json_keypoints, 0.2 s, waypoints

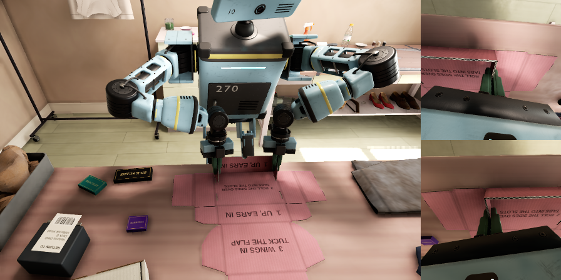R 404 -112 52, 21 1 -98, -21 98 -4, 3. L 399 114 53, 21 0 -98, 16 99 3, 2. Base. Camera 1044 -178 687, -79 5 -61, 5 100 1
{"right": {"points": [378.7, -112.8, 168.8, 406.5, -122.9, 52.0, 401.8, -100.4, 51.2]}, "left": {"points": [373.3, 114.2, 170.6, 400.7, 125.1, 53.8, 397.1, 103.0, 53.0]}, "base": [0.0, 0.0, 0.000]}

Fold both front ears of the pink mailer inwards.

{"right": {"points": [372.6, -106.3, 164.2, 403.3, -113.3, 48.0, 393.8, -95.8, 46.1]}, "left": {"points": [370.5, 105.0, 166.4, 399.1, 114.2, 49.8, 390.6, 96.2, 48.0]}, "base": [0.0, -0.1, 0.000]}
